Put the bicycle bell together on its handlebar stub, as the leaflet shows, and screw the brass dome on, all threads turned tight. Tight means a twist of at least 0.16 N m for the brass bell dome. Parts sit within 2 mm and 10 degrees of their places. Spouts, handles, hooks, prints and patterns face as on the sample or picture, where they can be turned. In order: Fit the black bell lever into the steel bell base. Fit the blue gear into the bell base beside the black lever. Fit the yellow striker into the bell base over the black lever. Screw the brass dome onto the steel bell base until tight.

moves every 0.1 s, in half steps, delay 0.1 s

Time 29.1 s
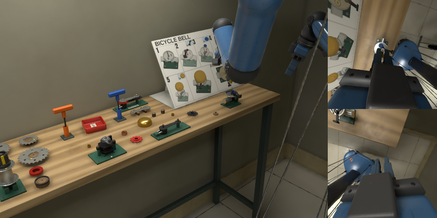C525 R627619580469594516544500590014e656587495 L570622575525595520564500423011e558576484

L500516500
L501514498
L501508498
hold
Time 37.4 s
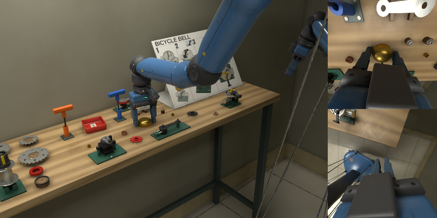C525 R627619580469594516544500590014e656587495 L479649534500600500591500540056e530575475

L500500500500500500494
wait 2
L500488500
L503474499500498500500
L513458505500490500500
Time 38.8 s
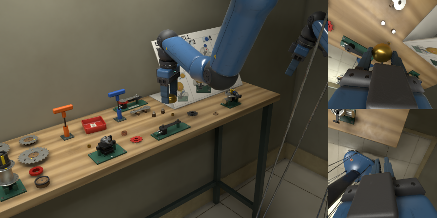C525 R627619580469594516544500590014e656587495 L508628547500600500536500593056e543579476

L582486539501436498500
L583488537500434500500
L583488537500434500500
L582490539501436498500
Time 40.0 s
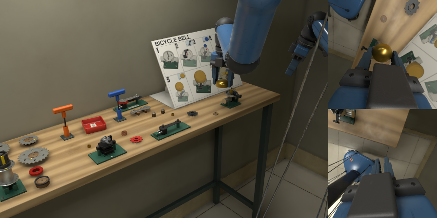C525 R627619580469594516544500590014e656587495 L562626571499600500411500545056e560572492

L544510519501464498500
L524514510501480498500
L507516504
L500516500
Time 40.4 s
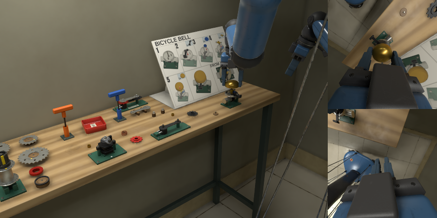C525 R627619580469594516544500590014e656587495 L568629574500600500404500529056e563570494

L498512499
L500508500
L500502500
hold
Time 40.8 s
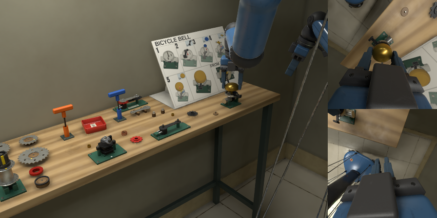C525 R627619580469594516544500590014e656587495 L568631574500600500404500529056e563570494

hold
L498502499
L498508499
L498510499
L501508498
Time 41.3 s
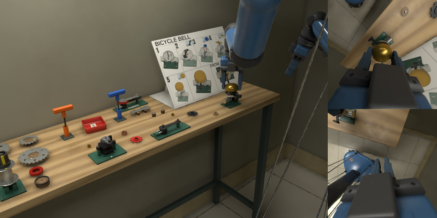C525 R627619580469594516544500590014e656587495 L568632574500600500404500529056e563570494

L501508498
L500508500
hold
hold
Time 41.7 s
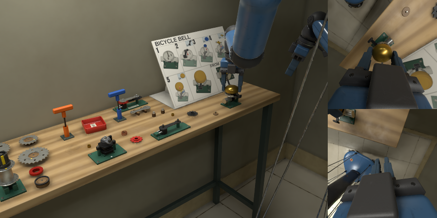C525 R628619580469594516544500590014e656587495 L568633574500600500404500529056e563570494

hold
L500504500500546500500
L500504500500592500500
L500504500500608500500
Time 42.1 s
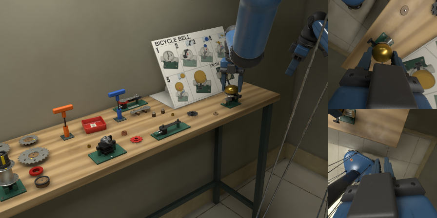C525 R627619580469594516544499590014e656587495 L568633574500600500414500551056e563570495

L500504500502610501500
L500504500502610501500
L500504500500610500500
L500504500500610500500
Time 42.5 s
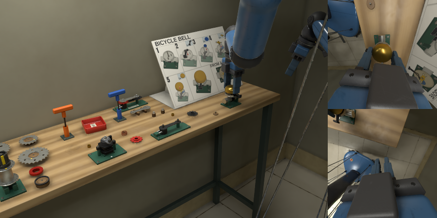C525 R627619580469594516544500590014e656587495 L568633574500600500479500598056e563570494

L500504500500612500500
L500504500500612500500
L500504500500610500500
L498504499500610500500
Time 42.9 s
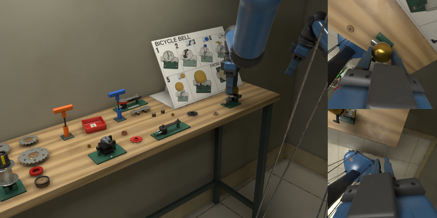C525 R627619580469594516544499590014e656587495 L568634574500600500558500581056e563570495

L499504497500610500500
L499504497500610500500
L499504497500612500500
L499504497500612500500
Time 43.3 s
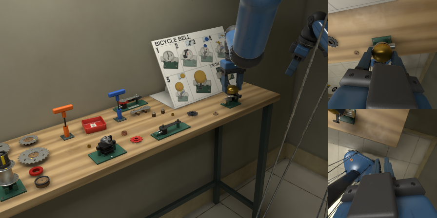C525 R628619580469594516544500590014e656587495 L568634574500600500599500512056e563570494

L499504497500610500500
L498504499500610500500
L498504499500610500500
L498504499499610502500
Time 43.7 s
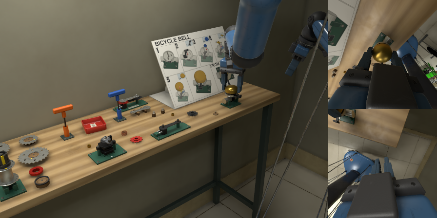C525 R627619580469594516544500590014e656587495 L568634574501600500575500434056e563570494

L498504499499612502500
L498504499500612500500
L498504499500610500500
L498504499500610500500
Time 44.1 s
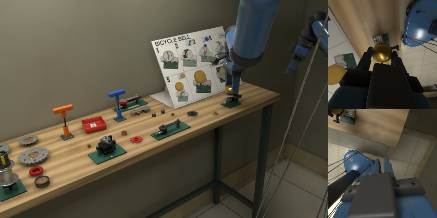C525 R627619580469594516544500590014e656587495 L568634574500600500502500400056e563570495

L498504499502610501500
L498504499502610501500
L498504499500610500500
L498504499500612500500
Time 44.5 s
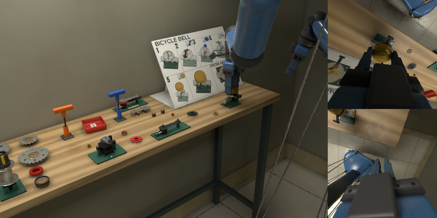C525 R627619580469594516544500590014e656587495 L568634574500600500427500431056e563570495

L498504499500604500510
L498504499500562500508
L498502499
hold
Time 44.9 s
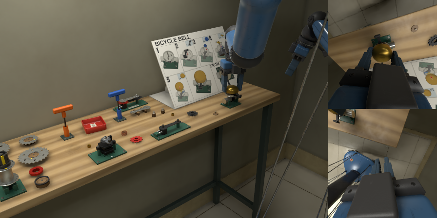C525 R627619580469594516544500590014e656587495 L568634574500600500401500483056e563570494

hold
hold
hold
hold
hold
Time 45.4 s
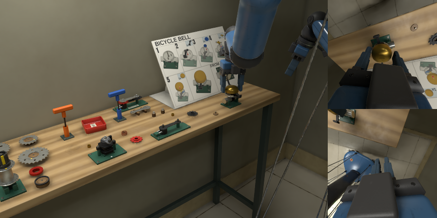C525 R627619580469594516544500590014e656587495 L568634574500600500401500483064e563570494

L500500500500454500500
L500500500500408500500
L500498500500394500500
L500498500500392500500
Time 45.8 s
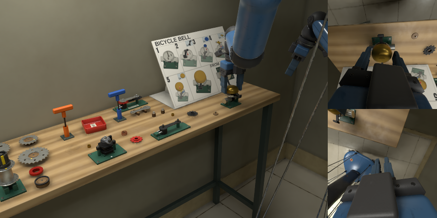C525 R627619580469594516544500590014e656587495 L568634574500600500418500442064e563570494

L500498500500392500500
L500498500500390500500
L500498500500390500500
L500500500500392500500
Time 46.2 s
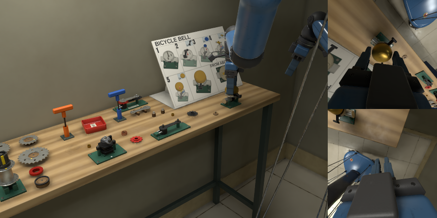C525 R627619580469594516544500590014e656587495 L568634574500600500488500401064e563570494

L500500500500392500500
L500500500500392500500
L500498500500392500500
L501498498500392500500
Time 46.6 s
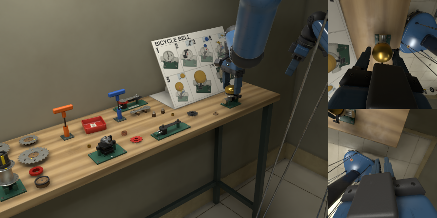C525 R627619580469594516544500590014e656587495 L568634574500600500565500424064e563570494

L501498498500392500500
L500500500500390500500
L500500500500390500500
L500500500501392498500
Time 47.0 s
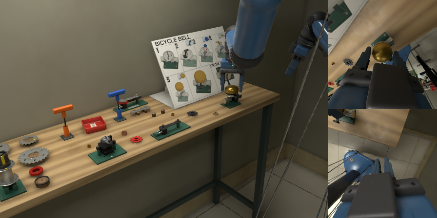C525 R627619580469594516544500590014e656587495 L568634574500600500600500497064e563570494

L500498500501392498500
L500498500500392500500
L500498500500392500500
L500500500500392500500
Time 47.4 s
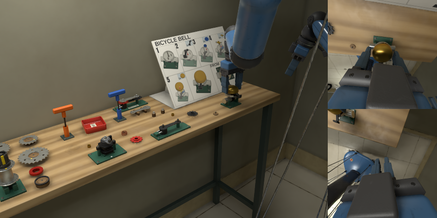C525 R627619580469594516544500590014e656587495 L568633574500600500570500571064e563570494

L500500500500392500500
L500498500500392500500
L500498500500390500500
L500498500500398500500
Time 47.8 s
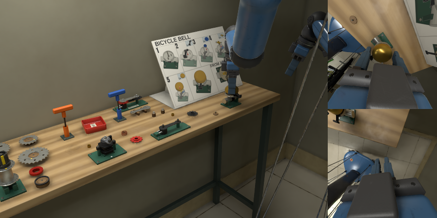C525 R627619580469594516544500590014e656587495 L568633574500600500495500600064e563570494

L501500498500438500500
L501500498500478500500
hold
L500500500501502498489
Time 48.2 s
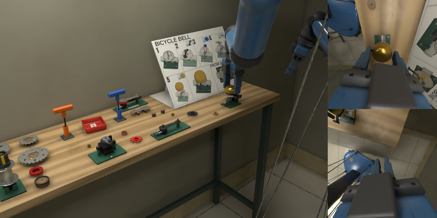C525 R627619580469594516544500590014e656587495 L568633574500600500457500590064e563570494

hold
L498500499500500500500
hold
L500498500
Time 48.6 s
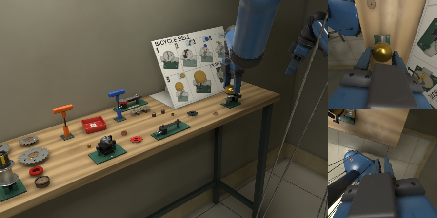C525 R627619580469594516544500590014e656587495 L568633574500600500458500591057e563570494

hold
L500498500500508500495
L500498500500546500500
L500498500500588500500
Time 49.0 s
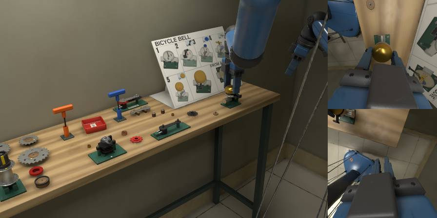C525 R627619580469594516544500590014e656587495 L568633574500600500472500596056e563570494

L500498500500606500500
L500498500500608500500
L501498498500608500500
L501498498500610500500
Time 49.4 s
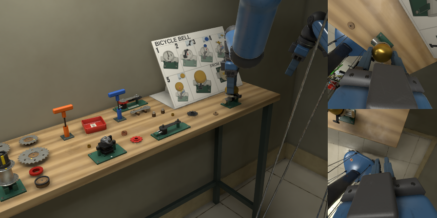C525 R627619580469594516544500590014e656587495 L568634574500600500551500586056e563570494

L501498498500610500500
L501498498500608500500
L499500497500608500500
L499500497500610500500
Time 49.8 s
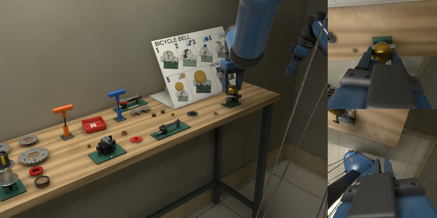C525 R627619580469594516544500590014e656587495 L568634574500600500598500521056e563570494

L499500497500610500500
L499500497500610500500
L499500497500610500500
L499500497500608500500
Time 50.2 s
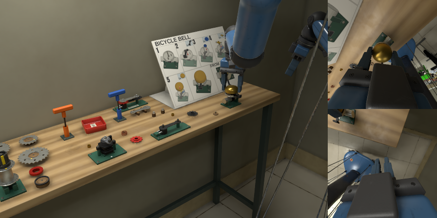C525 R627619580469594516544500590014e656587495 L568634574500600500581500441056e563570494

L498500499500608500500
L498500499500610500500
L498500499500610500500
L498500499500608500500
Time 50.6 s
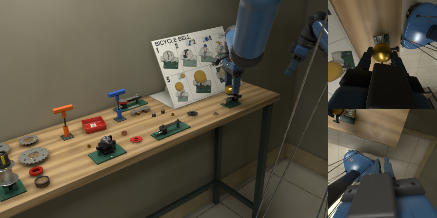C525 R628619580469594516544500590014e656587495 L568634574500600500510500401056e563570495

L498500499500608500500
L498500499502610501500
L498500499502610501500
L498500499500610500500
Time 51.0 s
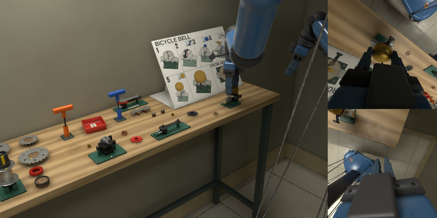C525 R627619580469594516544500590014e656587495 L568634574500600500433500425056e563570494

L498500499500608500500
L497500501500602500510
L497498501500562500508
hold
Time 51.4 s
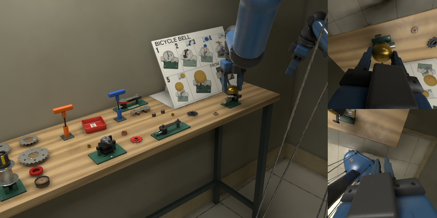C525 R627619580469594516544500590014e656587495 L568634574500600499401500484056e563570495

hold
hold
L500498500
hold
